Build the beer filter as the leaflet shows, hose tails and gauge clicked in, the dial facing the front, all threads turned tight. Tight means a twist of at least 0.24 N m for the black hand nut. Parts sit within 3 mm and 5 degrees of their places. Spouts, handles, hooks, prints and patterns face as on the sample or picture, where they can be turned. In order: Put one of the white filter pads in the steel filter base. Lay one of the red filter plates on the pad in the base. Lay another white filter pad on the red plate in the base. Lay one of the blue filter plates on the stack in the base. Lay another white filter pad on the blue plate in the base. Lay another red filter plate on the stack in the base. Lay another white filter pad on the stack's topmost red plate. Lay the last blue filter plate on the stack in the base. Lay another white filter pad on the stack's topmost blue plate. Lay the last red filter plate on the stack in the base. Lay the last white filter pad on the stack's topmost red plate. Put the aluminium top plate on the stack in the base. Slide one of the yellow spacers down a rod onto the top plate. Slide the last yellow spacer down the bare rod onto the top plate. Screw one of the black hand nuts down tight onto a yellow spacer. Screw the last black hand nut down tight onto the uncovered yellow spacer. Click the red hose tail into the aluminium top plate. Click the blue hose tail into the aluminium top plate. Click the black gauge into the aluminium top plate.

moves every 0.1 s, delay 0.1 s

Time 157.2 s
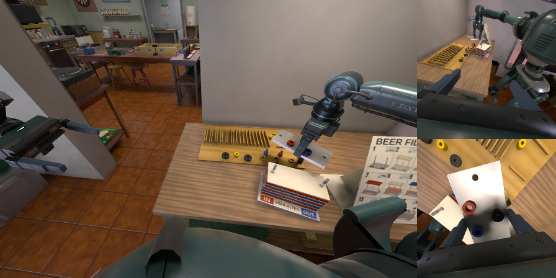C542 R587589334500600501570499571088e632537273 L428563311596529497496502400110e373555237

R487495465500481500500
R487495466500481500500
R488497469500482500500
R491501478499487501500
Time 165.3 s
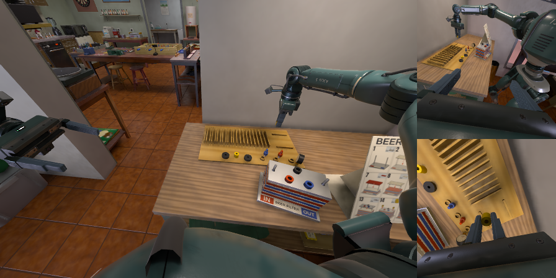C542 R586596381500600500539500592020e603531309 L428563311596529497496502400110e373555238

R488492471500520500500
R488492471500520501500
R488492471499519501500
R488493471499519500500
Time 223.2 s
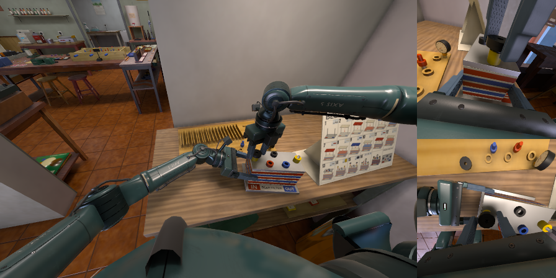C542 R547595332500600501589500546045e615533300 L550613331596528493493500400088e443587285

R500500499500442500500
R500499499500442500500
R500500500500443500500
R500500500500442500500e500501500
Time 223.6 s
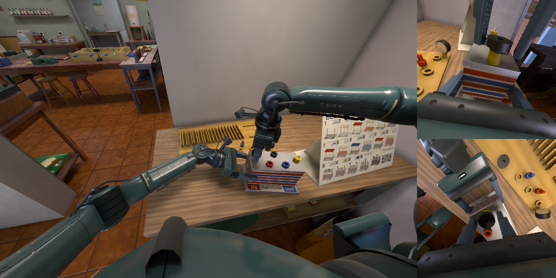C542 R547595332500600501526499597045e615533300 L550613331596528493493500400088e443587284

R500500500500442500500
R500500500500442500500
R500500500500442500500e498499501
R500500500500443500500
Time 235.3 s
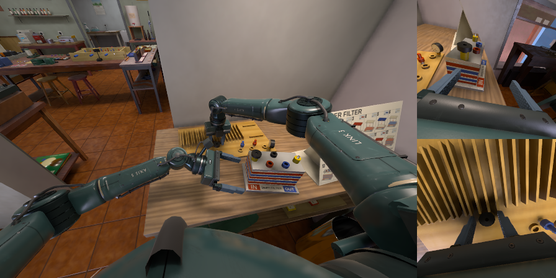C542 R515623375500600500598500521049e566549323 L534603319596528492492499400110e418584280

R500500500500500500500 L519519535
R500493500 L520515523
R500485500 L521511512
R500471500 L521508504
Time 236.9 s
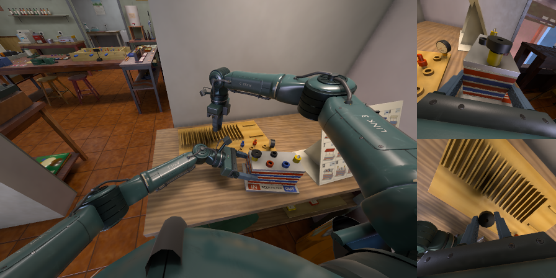C542 R515597375500600500539500592034e569537323 L550612331596528493493499400088e443587284

R500500500500442500500
R500501500500442500500
R500500500500443500500
R500500500499446500500
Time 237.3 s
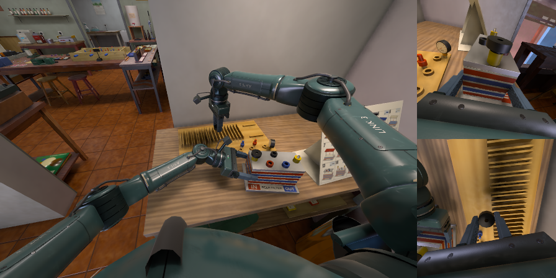C542 R515597375500600500459500591034e569538323 L550612331596528493493499400088e443587284

R501499500499453500500
R506498496500469500500
R513496491500484501500
R525492484500488501500
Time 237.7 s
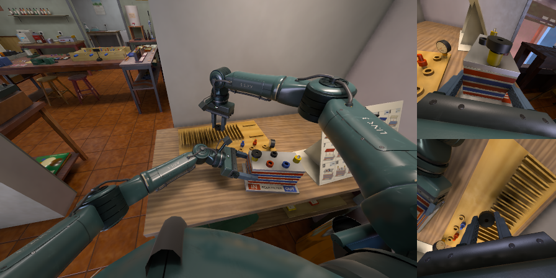C542 R517597374500600500416500555034e571538323 L550612331596528493493499400088e443587284

R535490477500485500500
R542487473500482500500
R544487471499481500500e550491479
R545486471499481500500
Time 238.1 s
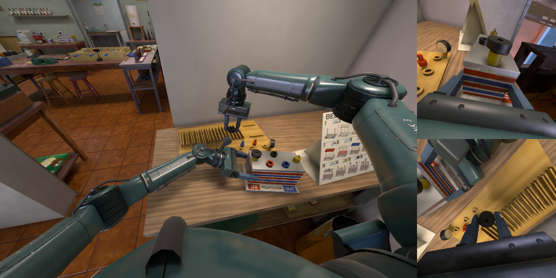C542 R531592364500600501406499534034e588536318 L550612331596528493493499400088e443587284

R545487470499481499500
R546487470499481499500
R545486471499481500500
R545486471499481500500
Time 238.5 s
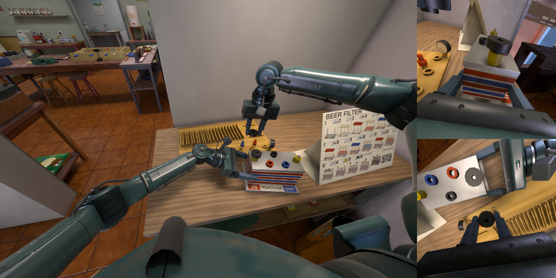C542 R550587352500600501400500507034e607534307 L550612331596528493493499400088e443587284

R545487471500481500500
R546487470500480500500
R545487471499481500500
R542488473499482500500
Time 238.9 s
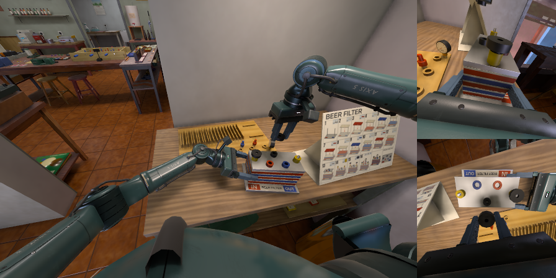C542 R569581339500600501402500479034e623535291 L550612331596528493493499400088e443587284

R538491476500484500500
R527497483500488499500
R516503490500493499500
R506505496
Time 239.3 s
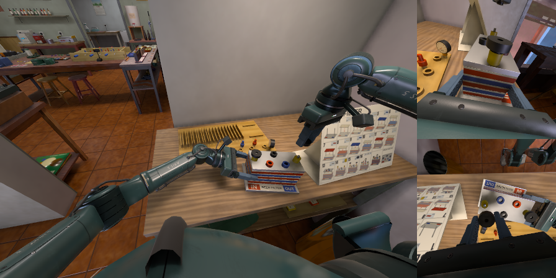C542 R583579331500600501409500460034e631538275 L550612332596528493493499400088e443587285

R503505498
R500503500
hold
hold
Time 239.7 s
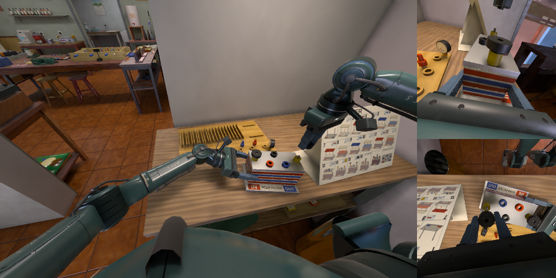C542 R584580330500600501409501459034e632539273 L550612331596528493493499400088e443587284

R500501500
hold
hold
hold
R500503500
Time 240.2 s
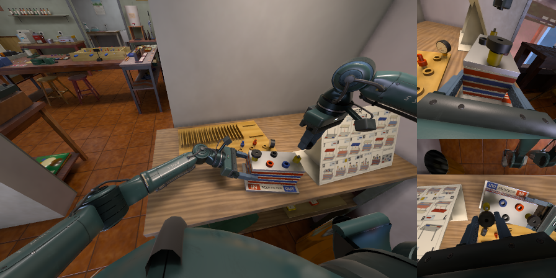C542 R584581330500600501409501459034e632539273 L550612331596528493493499400088e443587284

R500508500
R501515499
R501520499500499501500
R500521500
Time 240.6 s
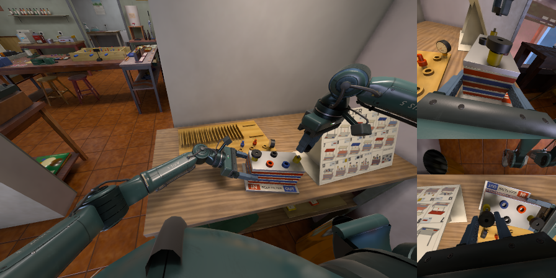C542 R584585330500600501409500459034e632539273 L550612331596528493493499400088e443587284

R500518500
R500513500
R500508500
R500506500
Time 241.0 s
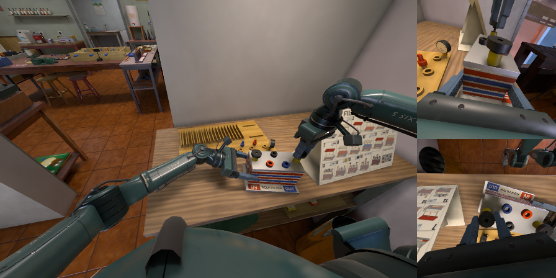C542 R584592330499600501409500458034e633540272 L550612331596528493493499400088e443587284

R500505500
R500503500
R500503500500503500500
R500504500499519500500
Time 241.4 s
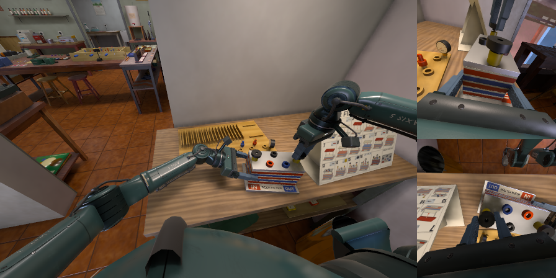C542 R584593330499600501409500458034e633541272 L550613332596528493493499400088e443587285

R500504500499537499500
R500504500499550499500
R500504500499555500500
R500504500499557500500
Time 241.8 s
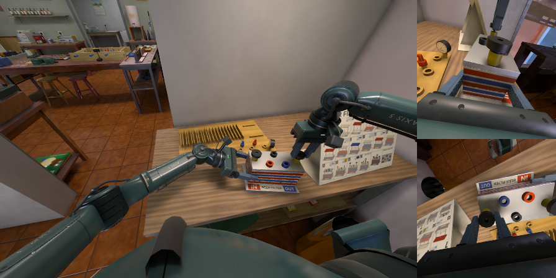C542 R584593330500600502401500511034e633541272 L550612332596528493493499400088e443587285

R500504500499559500500
R500504500499559500500
R500504500499558500500
R500504500499558501500e500498501
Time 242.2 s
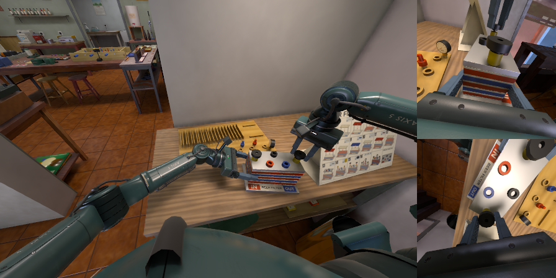C542 R584593330500600502440499580034e633541272 L550612332596528493493499400088e443587285

R500504500499559501500e500498500
R500504500499559501500e500499500
R500504501499559501500e500500500
R500504501500558501500e500500500
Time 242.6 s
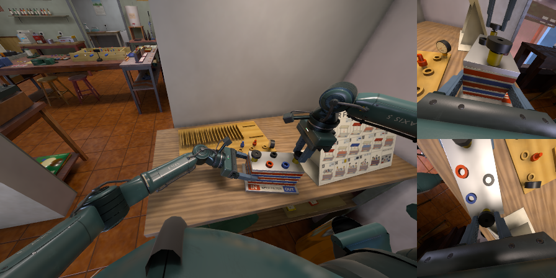C542 R584594330500600501519499598034e633541272 L550613332596528493493499400088e443588284

R500504501500558501500e500500500
R500504501500558501500e500501499
R501504501500559501500e500501499
R501504501500559501500e500501499
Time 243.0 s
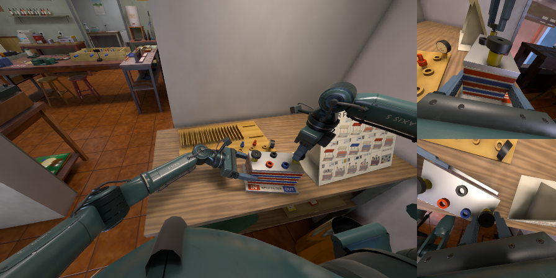C542 R584594330501600501585499552034e633541273 L550613332596528493493499400088e443588284

R501504500500559501500e500500499
R501504500500558501500e501500498
R501504500500558501500e501500498
R501504500500558501500e501501498
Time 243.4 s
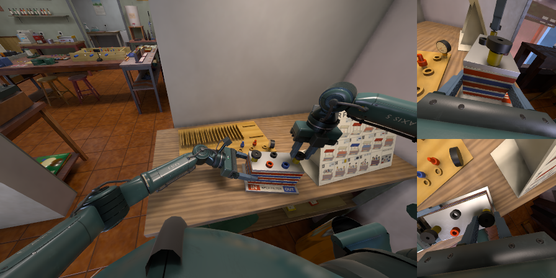C542 R584594330500600501596500472034e633541273 L550613332596528493493499400088e443588284

R501504500500559500500e501501498
R501504500501560500500e501501498
R501504500501560500500e501500498
R501504500500559500500e501500498
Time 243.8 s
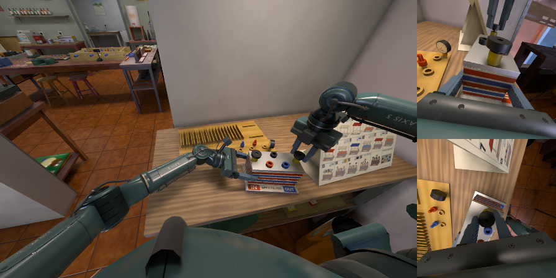C542 R584594330500600500544500410034e633541273 L550613332596528493493499400088e443588284

R501504500500558500500e501500498
R501504500501555500500e501501498
R501504500500547500500e501501498
R501504500500530500500e500500499
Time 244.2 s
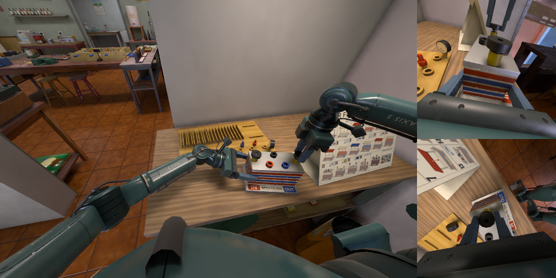C542 R584594330500600501468500405034e633541272 L550613332596528493493499400088e443588284

hold
hold
hold
R500504500500500500511
R500504500500495500500
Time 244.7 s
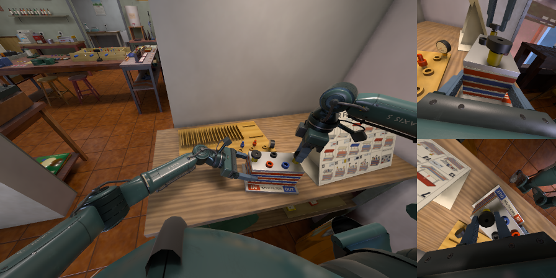C542 R584594330500600501452500412034e633541272 L550613332596528493493499400088e443588284

R500503500500478500500
R500500500501459500500
R500499500501447500500
R500500501500443500500
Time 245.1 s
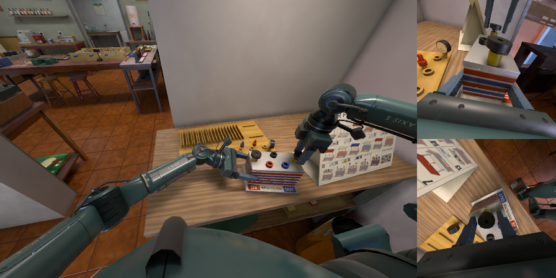C542 R584595330500600501480501402045e633541272 L550613331596528493493499400088e443588284

R500500501500443500500
R500500500500442500500
R500500499501442500500
R500500500500442500500
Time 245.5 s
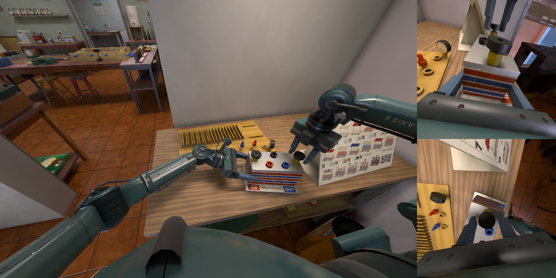C542 R584595330500600501558501418045e633541272 L550613331596528493493499400088e443588284

R500500500500442500500
R500500500500442500500
R500500500500442500500
R500500500500442500500
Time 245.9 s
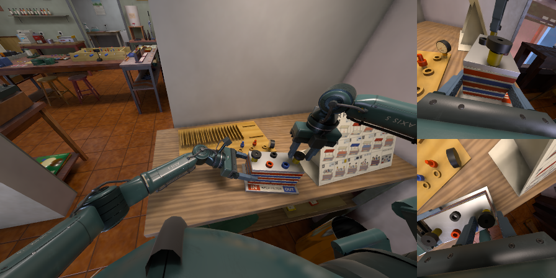C542 R584595330500600501599500487045e633542272 L550613331596528493493499400088e443588284

R500500500500442500500
R500500500500442500500
R500500500500441500500
R500500500500441500500
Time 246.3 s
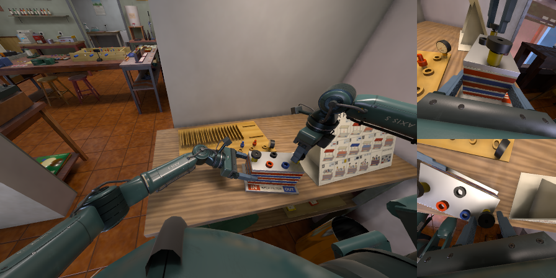C542 R584595330500600501576499564045e633542272 L550613331596528493493499400088e443588284

R500500500500442500500
R500500500500443500500
R500500500500442500500
R500501500500441500500e500496499 Le500500500
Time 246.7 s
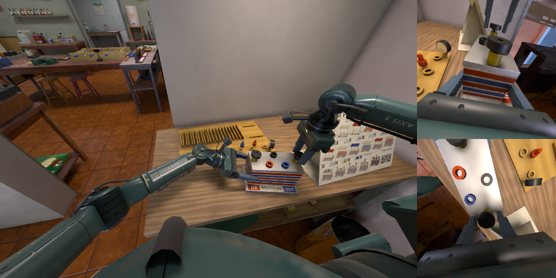C542 R584595330500600501504499600045e633542272 L550613331596528493493499400088e443588284

R501501500500442500500
R500499501500441501500
R500500500499442500500
R500500500500442500500
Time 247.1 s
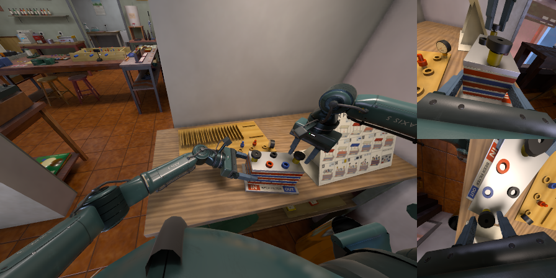C542 R584595330500600501428499570045e633541272 L550613331596528493493499400088e443588284

R500500500500442500500
R500500500500442500500
R500500500500444500500
R500500500500450500500
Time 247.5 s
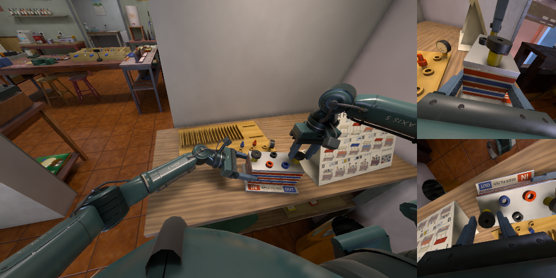C542 R584595330500600501400500494045e633541272 L550613331596528493493499400088e443588284

R500500500500468500500
R500500500500487500500
hold
R500500500500500500480
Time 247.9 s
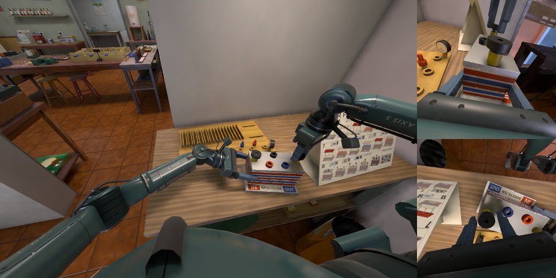C542 R584595330500600501414500448045e633542272 L550613331596528493493499400088e443588284

hold
hold
hold
R500500500500504500500
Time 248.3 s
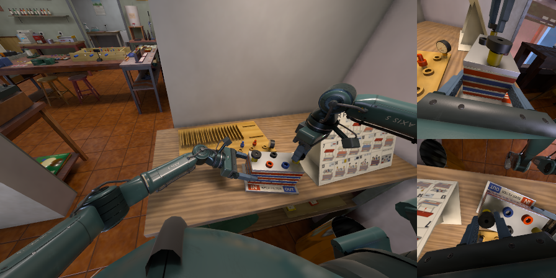C542 R584595330500600501414500448033e633542272 L550613331596528493493499400088e443588284

R500501500500522500500
R500501500500542500490
R500501500500553500500
R500501500500557500500
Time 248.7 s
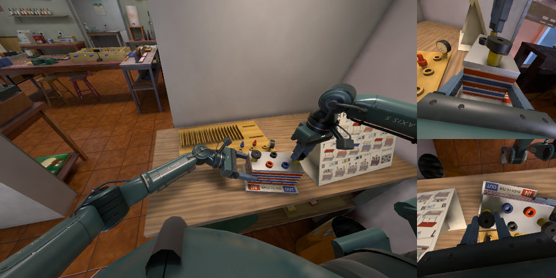C542 R584595330500600501403500475033e633542272 L550613331596528493493499400088e443588284

R500501500500558500500
R500501500500558500500
R500501500500558500500
R500501500500557500500
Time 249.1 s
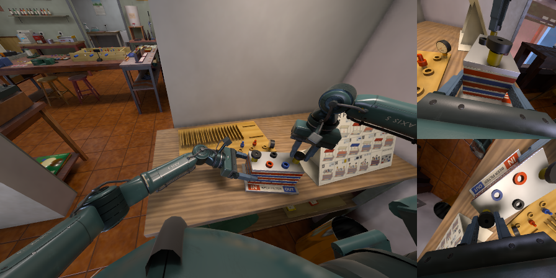C542 R584595330500600501416499555033e633542272 L550613331596528493493499400088e443588284

R501501500500557500500
R501501500500558500500
R501501500500558500500
R500501500500558500500
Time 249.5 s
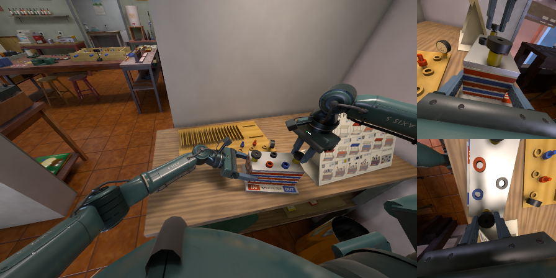C542 R584595330500600501484499599033e633542272 L550613331596528493493499400088e443588284

R500501500499558500500e500496501 Le500500500
R500501500499559500500
R500501500500559500500
R501501500500559500500
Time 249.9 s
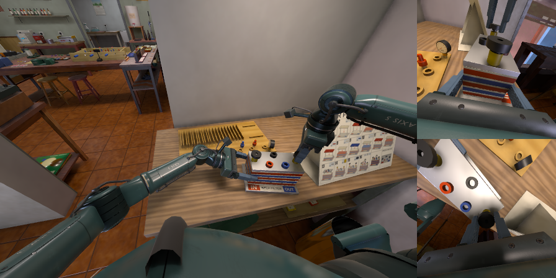C542 R584595330500600501561499579033e633541272 L550613331596528493493499400088e443588284

R501501500500558500500
R500501500500559500500
R500501500500559501500
R500501500500558501500
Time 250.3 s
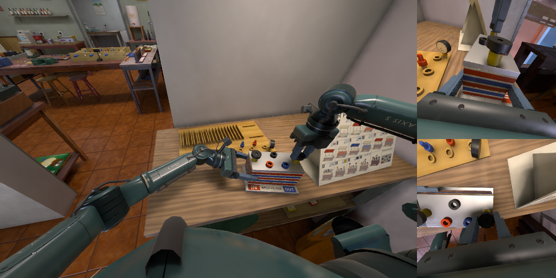C542 R584595330500600501600500507033e633541272 L550613331596528493493499400088e443588284

R500501500500558500500
R500501500500558500500
R500501500500558501500
R500501500500558501500
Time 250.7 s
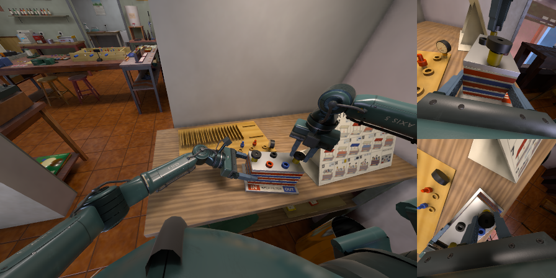C542 R584595330500600501573500432033e633542272 L550613331596528493493499400088e443588284

R500501500500559500500
R500501500500558500500
R500501500500556500500
R500501500500552500500
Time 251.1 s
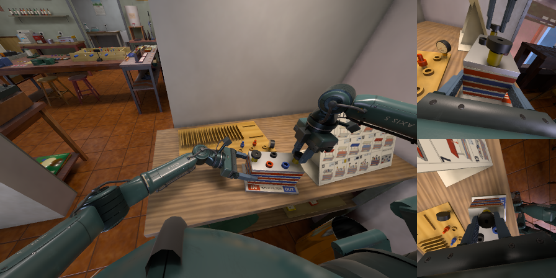C542 R584595330500600501499501400033e633542272 L550613331596528493493499400088e443588284

R500501500500532500500
R500500500500513500500
hold
hold
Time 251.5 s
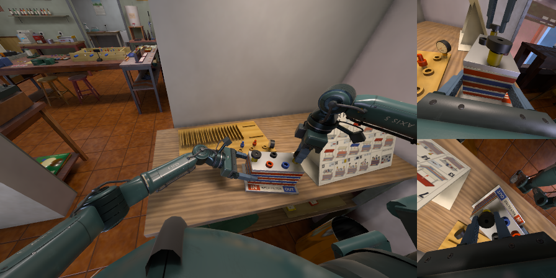C542 R584595330500600501451500413033e633542272 L550613331596528493493499400088e443588284

R500500500500499500512
R500500500500495500500
R500500500500477500500
R500500500500458500500
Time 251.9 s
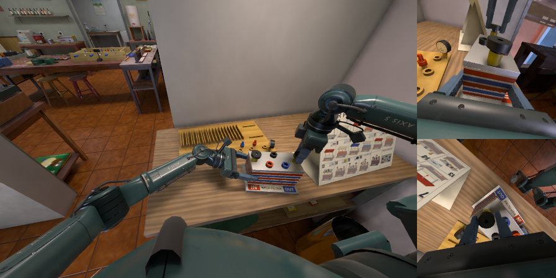C542 R584595330500600500454500411041e633542272 L550613331596528493493499400088e443588284

R500500500500448500500
R500500500500444500500
R500500500500442500500
R500500500500442500500
